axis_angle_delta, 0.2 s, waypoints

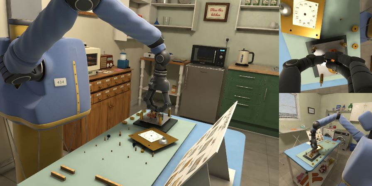R 631 162 95, -1 0 -100, -99 11 1, 1, tips 0 -14 159, 15 8 159, -15 11 161. Base. Camera 1141 -782 472, -53 81 -26, 82 57 8

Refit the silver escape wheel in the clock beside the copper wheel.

position: 0.0 0.0 0.0; gripper: 0.0; thumb: 0.0 0.3 -0.2; index: 0.0 0.1 0.0; middle: 0.0 -0.5 -0.2
base: 0.0 0.0 0.0
